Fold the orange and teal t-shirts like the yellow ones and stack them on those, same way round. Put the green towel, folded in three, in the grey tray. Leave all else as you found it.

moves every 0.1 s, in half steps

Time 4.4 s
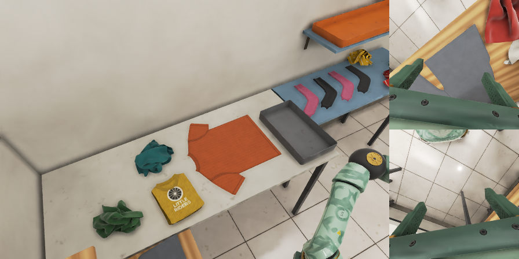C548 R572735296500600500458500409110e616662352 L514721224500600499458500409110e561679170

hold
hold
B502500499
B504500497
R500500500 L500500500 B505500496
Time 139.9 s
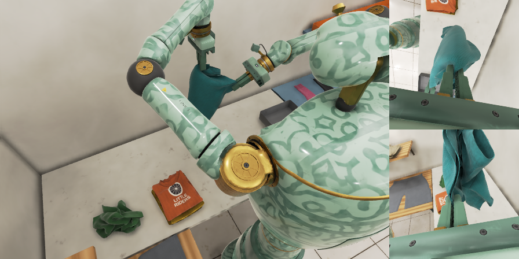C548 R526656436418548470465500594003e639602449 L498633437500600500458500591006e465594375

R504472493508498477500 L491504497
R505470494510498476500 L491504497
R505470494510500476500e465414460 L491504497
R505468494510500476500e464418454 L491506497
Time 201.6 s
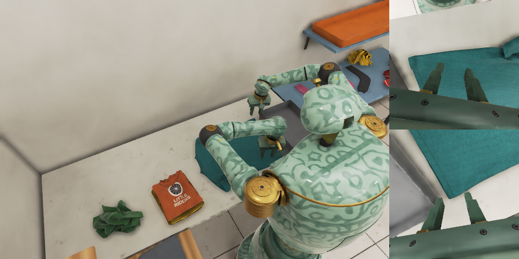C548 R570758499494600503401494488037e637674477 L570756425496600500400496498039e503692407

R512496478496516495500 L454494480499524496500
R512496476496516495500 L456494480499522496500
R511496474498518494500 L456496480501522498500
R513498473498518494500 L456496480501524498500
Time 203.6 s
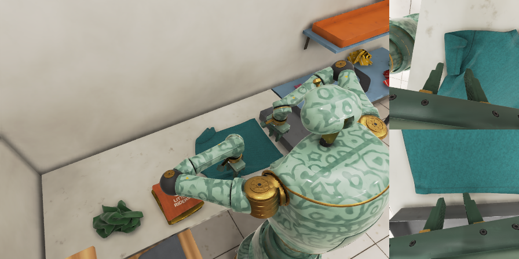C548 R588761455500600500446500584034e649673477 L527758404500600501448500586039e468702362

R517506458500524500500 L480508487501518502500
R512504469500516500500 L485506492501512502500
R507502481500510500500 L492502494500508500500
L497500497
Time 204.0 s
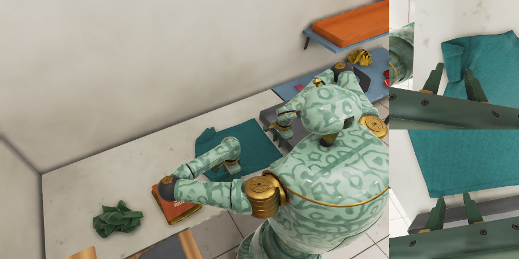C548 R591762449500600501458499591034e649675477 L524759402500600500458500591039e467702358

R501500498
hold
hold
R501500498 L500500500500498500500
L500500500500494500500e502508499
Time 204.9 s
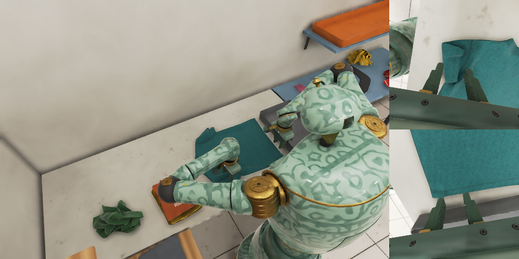C548 R591762447500600500458500591034e649676477 L523760402500600500445500583039e467703357

R503504489 L496506499500464500500
R503504489 L494506500500464500500
R505504488 L496504499500464500500
R505504490 L496504499500464500500
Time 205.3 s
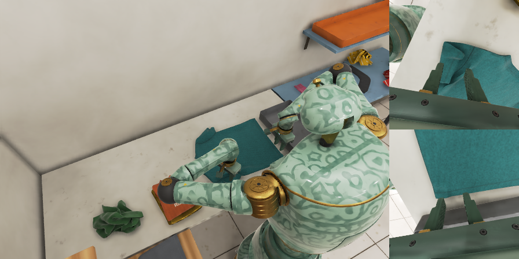C548 R592763445500600500458500591034e648677477 L522761402500600500424500566039e466703356

R503504491 L496506499500462500500
R503506491 L496506499500464500500
R503506491 L498506499500464500500
R503506491 L498508499500464500500
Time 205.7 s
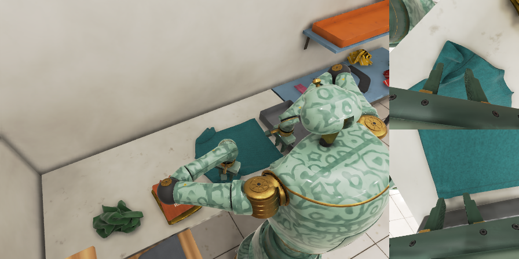C548 R592765443500600500458500591034e648678478 L521763402500600500409500542039e466702356

R503506491 L498508499500464500500
R503506491 L498508499500464500500
R502508491 L498506499500464500500
R502508493 L498508499500464500500
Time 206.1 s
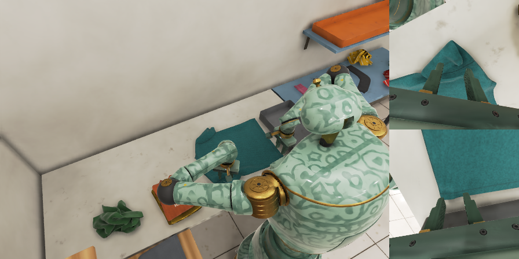C548 R593766441500600500458500591034e647679478 L520765402499600500401499516039e466703355

R502506493 L496508499500464500500
R502506493 L498508499499462498500
R502508493 L498508499499464498500
R503508495 L498508499500466500500
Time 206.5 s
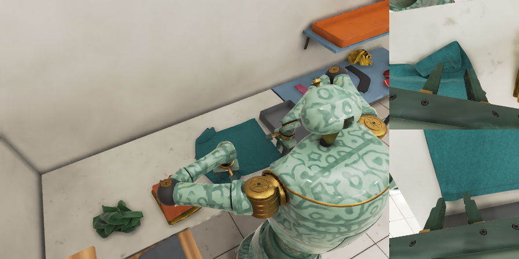C548 R593768440500600500458500591034e646681478 L520767402500600499401500489039e466703354

R503508495 L498508499500468500500
R503508495 L499510498500470500500
R501510496 L499510498500472500500
R501510496 L498510501502474499500
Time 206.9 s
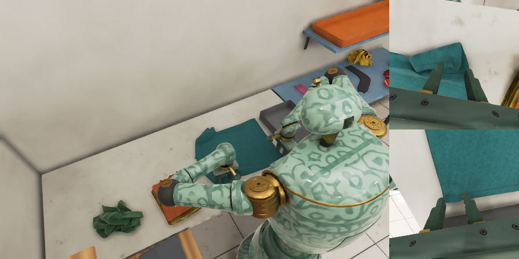C548 R594770439500600500458500591034e645682478 L519769402500600499406500466039e466704354

R503512495 L498510501500472500500
R503512495 L499510498500474500500
R501510498 L499508498500478500500
R499506498 L500508500500482500500
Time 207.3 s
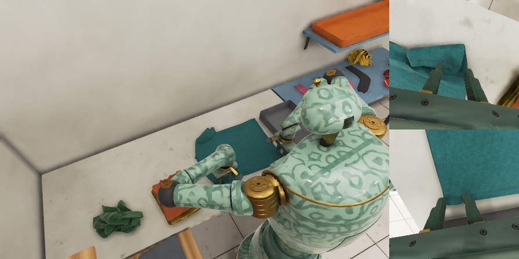C548 R594773438500600500458500591034e645684478 L519771402500600500414500449039e466705354

R499504498 L500506500500486500500
L500502500500492500500
hold
R501500498
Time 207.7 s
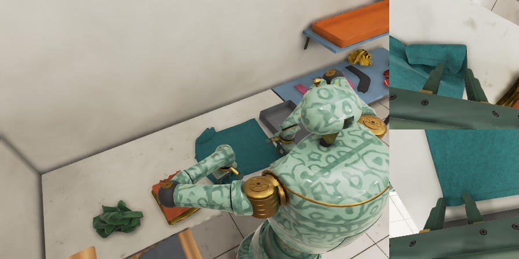C548 R594773438500600500458500591034e644685478 L519772402500600499418500443039e466705354

hold
hold
R500500500 L499502498
R500502500 L499508498
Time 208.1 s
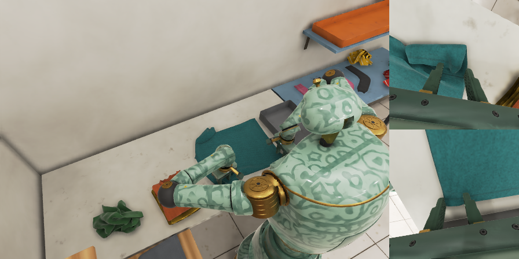C548 R594773438500600500458500591034e644685478 L519772402500600500418500443039e466705354

R500506500 L499512498
R500508500 L499514498
R500508500 L499516498
R500508500 L499516498
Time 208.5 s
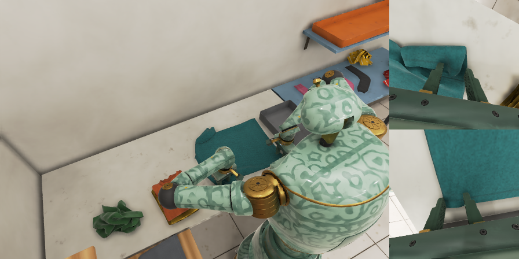C548 R594775438500600500458500591034e644686478 L518775401500600499418500443039e467707353

R500508500 L500514500
L500510500
hold
R502500499
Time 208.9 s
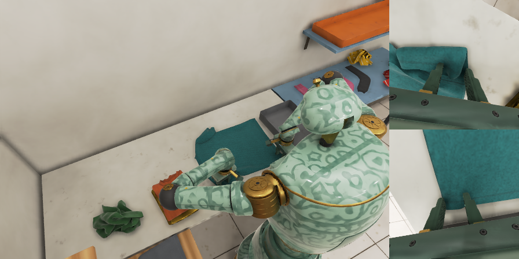C548 R594776438500600500458500591034e644687478 L518778402500600500418500443039e467708353

hold
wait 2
L501500498500500500490
L501500498500500500490
L500498500500500500490
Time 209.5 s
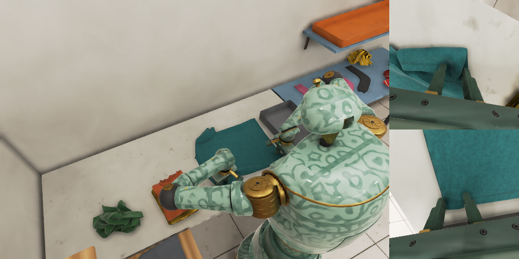C548 R594776438500600500458500591034e644687478 L518778401500600500418500443029e467708353

L500498500500500500490
L500500500500500500490
L500500500500500500490
L500498500500500500492
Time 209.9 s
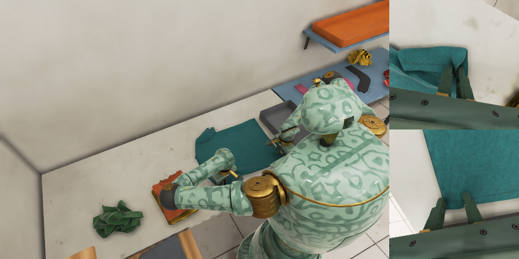C548 R594776438500600500458500591034e644687478 L518778401500600499418500443009e467708353

L502498499500500500495
hold
hold
L499500498
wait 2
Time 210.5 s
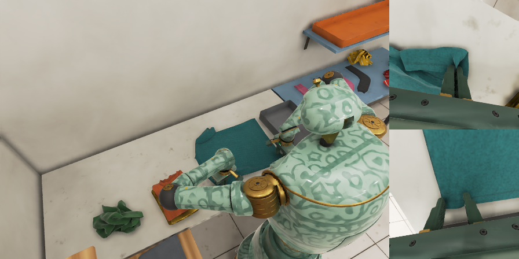C548 R594776438500600500458500591034e644687478 L518778401500600499418500443003e467708353

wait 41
R500502500
R500510500
R500516500
R499514498
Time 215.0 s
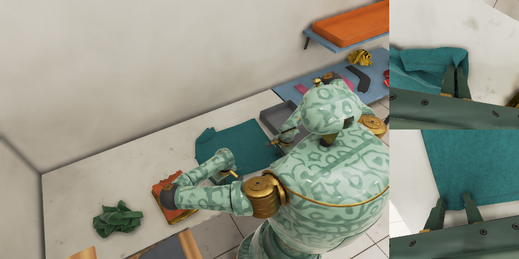C548 R594779438500600500458500591034e644688478 L518778401500600499418500443003e467708353

R500508500
R502504499
hold
hold
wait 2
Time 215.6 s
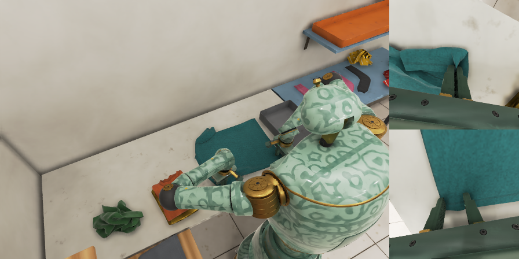C548 R594779438500600501458499591034e644689478 L518778401500600499418500443003e467708353

R500502500499500498495
R501504502
R499504502500500500494
R499504504
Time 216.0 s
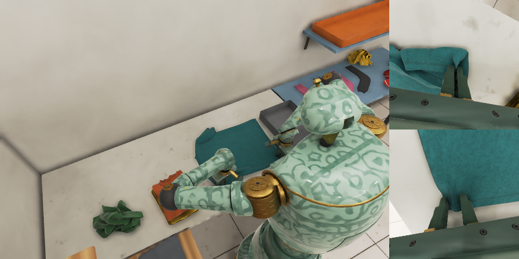C548 R594779438500600501458500591023e643689478 L518778401500600499418500443003e467708353

R499504504500500500495
R498504507
R498502507500500500494
hold
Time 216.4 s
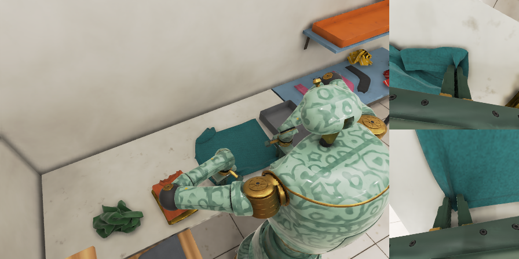C548 R593779439500600501458500591012e643688478 L518778401500600499418500443003e467708353

R499504504500500500494
R498504507500500500494
R497504509
R497504509
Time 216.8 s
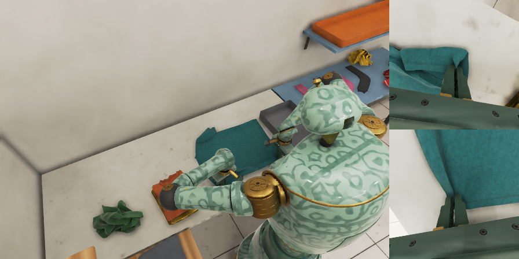C548 R593779440500600500457500591005e644688478 L518778401500600499418500443003e467708353

hold
hold
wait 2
R501502502 L501496502
R501500502498502499500 L501492502501502502500
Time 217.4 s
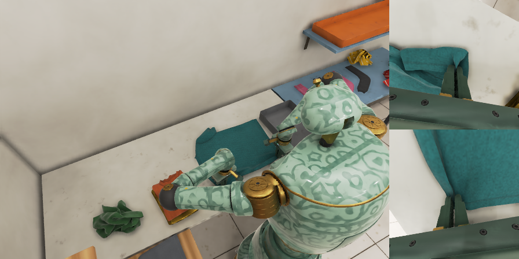C548 R592779441500600500457500590005e644688478 L518777401500600499418500443003e467708353

R501496502 L501484502502504501500
R501492502498500499500 L501478502502504499500
R499486502496500499500 L501472504500506500500
R499484502493502498500 L500468508500508500500
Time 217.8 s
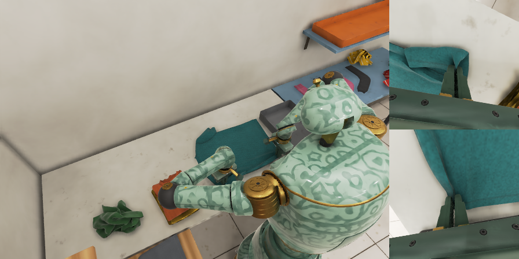C548 R592777442501600498458503591005e645687478 L518773402500600500416500446003e467706353

R499486502493500498500 L501466510500510500500
R499486502493500498500 L500466513500512500500
R497486505495500497500 L500468515500512500500
R496488507495500497500 L499468519500512500500
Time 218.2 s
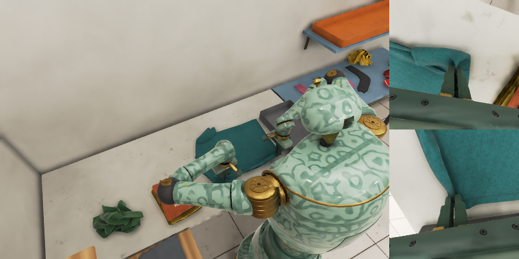C548 R592774442503600493458508591005e646685478 L518766405500600501412500453003e466702356

R496490507493500498500 L496470522500514500500
R496490507493500498500 L497474524500514500500
R497492509495500497500 L497480524500512500500
R497494509495500497500 L495484526501512502500
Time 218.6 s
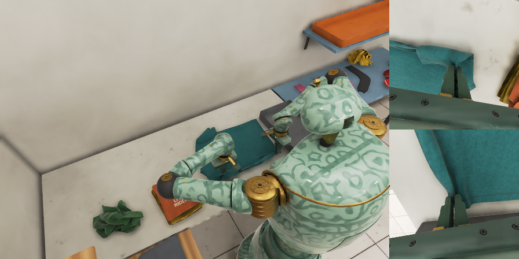C548 R591772444505599489459512590005e647684478 L518761410500600501408500462003e466699359

R497494509493500498500 L494486529501514502500
R497494509493500498500 L494486529500514500500
R495496510495500497500 L495488531500512500500
R495496510495500497500 L493490531500512500500
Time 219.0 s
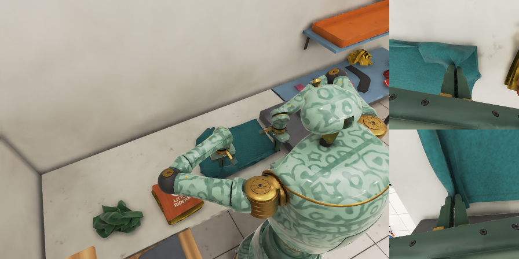C548 R590771446507598484459517590005e647684478 L516758416500600500404500471003e467697364

R497498509495500497500 L493494527500510500500
R498498507495500497500 L494496523500508500500
R499500504 L496498514
R499500502 L497498509501504502500e504510505
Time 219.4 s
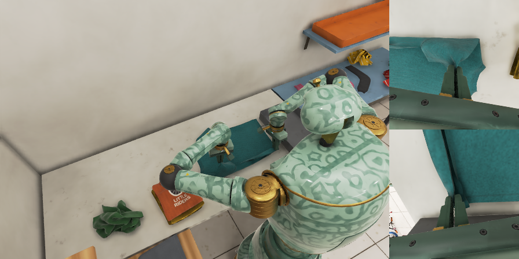C548 R589771448509598481459521589005e646684478 L515757421500600500403500477003e468697366

Le503510503
hold
hold
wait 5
L501500502
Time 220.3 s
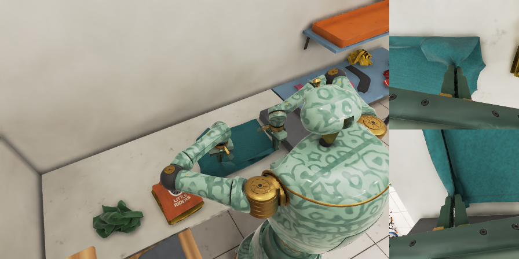C548 R589771448509598481459521589005e646684478 L515757422499600500402499478003e469698367

R501498502498500499500 L498500507499502498500
R499498504 L496502514499504498500
R495500506495500497500 L494504521500506500500
R495500506493500498500 L493506527500508500500
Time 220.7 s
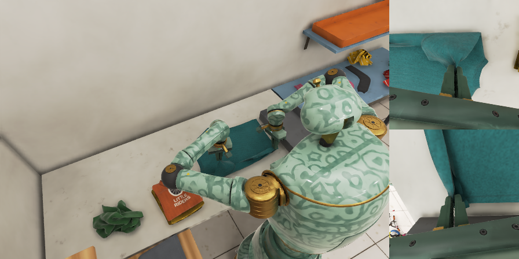C548 R589771449510597478460524588005e645684478 L514758426500600500402500481003e469699368

R496500507493500498500 L491508534502510499500
R497500509493500496500 L490510536502512499500
R497500509493500496500 L489510534500512500500
R496502507493500498500 L489512534500510500500
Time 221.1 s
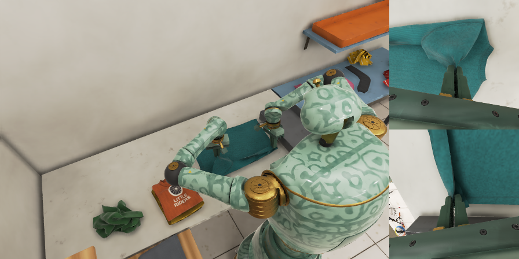C548 R588771451513595473460530587005e644685478 L511760433501600500401501490003e472701372

R496504507493500498500 L490514536500510500500
R496504507493500496500 L490516536502510499500
R498504507493500496500 L489518534502510501500
R497504505491500497500 L491520532501510502500
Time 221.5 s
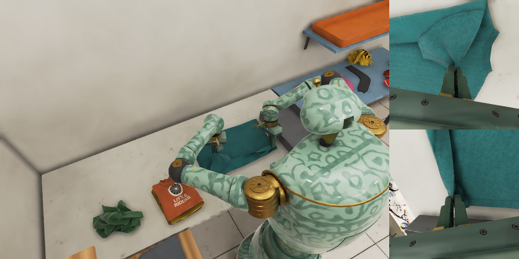C548 R587773453515593467461536585005e643686478 L509764441500600500400500497003e475704377

R497506505491500497500 L493520531500508500500
R499506504493500496500 L490522530502508499500
R497506505493500496500 L490524528502508501500
R497506505493500496500 L491526526501508502500
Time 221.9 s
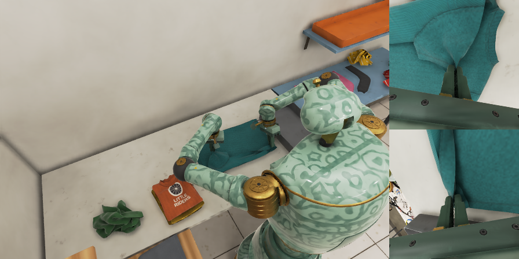C548 R586774454518591461462543582005e640688478 L507769448500600500400500503003e478707381

R499506504493500498500 L493526525500506500500
R501504504495500497500 L496524520502504499500
R501504502495500497500 L496520514502504499500
L497512509
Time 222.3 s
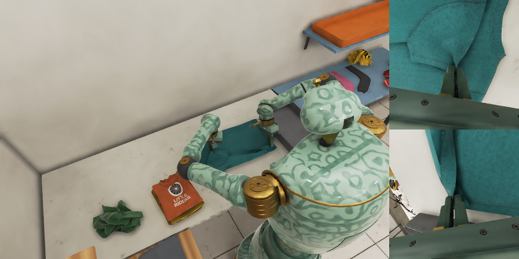C548 R586775455520588458463547580005e639690477 L506774452501600500400501507003e482710384

L498506507
R500500500500500500500
hold
L499500498
hold
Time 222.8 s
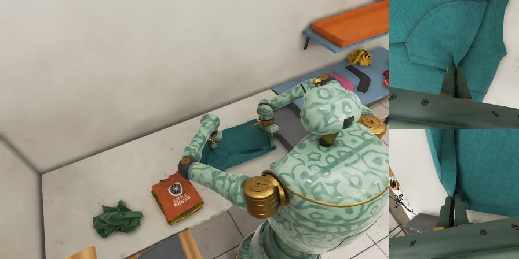C548 R586775455520588457463547580005e638690477 L505775452501600500400501507003e482711384

hold
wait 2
R500498500500500500505 L500498500500502500507
hold
R499496502502500501516 L500498500500500500512
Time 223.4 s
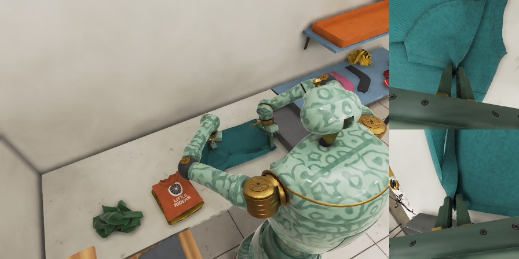C548 R586775455520588457463547580021e638690477 L505775452501600500400501507021e482711384

R497496505504500501500 L500496500
R498494507505500503512 L500494500500500500513
R496492507 L500494500
R495492510505500503505 L501492502501502502503
